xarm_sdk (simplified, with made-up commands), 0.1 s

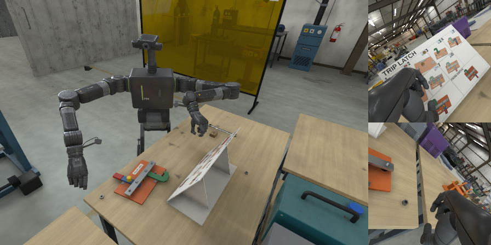R 674 -291 68, 21 -4 -98, 89 41 17, 16, tips 17 25 106, 17 68 107, 6 44 73, -10 40 66, -21 39 59. L 467 252 180, 36 0 -93, -82 -47 -32, 16, tips 17 -25 106, 17 -69 107, 6 -43 74, -10 -40 66, -21 -39 60. Base. Camera 1277 63 818, -82 11 -56, 10 99 6
right.set_servo_cartesian([673.9, -290.6, 67.9, 170.0, 6.8, 113.7])
right.set_gripper_position(140)
right.move_thumb(16.6, 25.0, 106.1)
right.move_index(17.2, 68.0, 107.3)
right.move_middle(6.2, 43.6, 73.5)
right.move_ring(-10.1, 40.4, 65.6)
right.move_little(-21.0, 39.1, 59.2)
left.set_servo_cartesian([467.2, 251.7, 179.7, -161.1, -10.0, -63.8])
left.set_gripper_position(138)
left.move_thumb(16.8, -25.4, 106.1)
left.move_index(17.3, -68.6, 107.4)
left.move_middle(6.1, -43.3, 74.5)
left.move_ring(-9.5, -40.0, 66.3)
left.move_little(-21.4, -39.0, 59.9)
base.move(0.0, 0.0, 0.0)

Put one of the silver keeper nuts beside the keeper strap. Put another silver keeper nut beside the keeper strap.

right.set_servo_cartesian([685.8, -249.9, 44.2, 176.8, 3.3, 119.3])
right.set_gripper_position(136)
right.move_thumb(16.6, 25.4, 106.0)
right.move_index(17.2, 69.0, 107.3)
right.move_middle(6.2, 43.7, 74.3)
right.move_ring(-9.7, 40.4, 65.8)
right.move_little(-21.4, 39.1, 59.6)
left.set_servo_cartesian([447.3, 300.0, 188.4, -160.3, -7.2, -68.5])
left.move_thumb(16.8, -24.7, 106.2)
left.move_index(17.3, -68.9, 107.4)
left.move_middle(6.1, -43.3, 74.6)
left.move_ring(-9.6, -40.8, 65.8)
left.move_little(-21.2, -38.8, 60.2)
